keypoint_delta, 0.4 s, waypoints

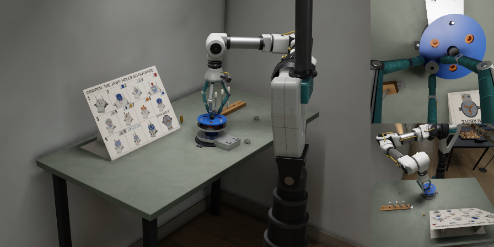R 127 931 2268, 0 100 0, -97 0 -23, 34, tips 0 -23 199, 20 12 199, -20 12 199. Base. Camera 1043, 0 40 92, 100 -1 0

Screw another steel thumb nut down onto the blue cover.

R508475497503500506497500492t500500500i500500500m500500500 B500500500
